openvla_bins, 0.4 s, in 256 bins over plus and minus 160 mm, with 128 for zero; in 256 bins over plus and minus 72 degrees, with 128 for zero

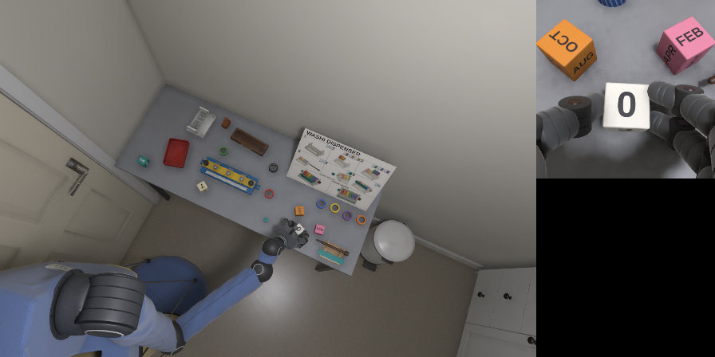R 138 237 1558, 47 -14 87, 63 75 -21, 34, tips 0 -28 176, 15 29 178, -15 29 178. Base. Camera 1593, 3 -29 -96

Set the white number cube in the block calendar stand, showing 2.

128 116 95 128 128 128 33 128 128 128 128 128 128 128 128 128 128 128 128
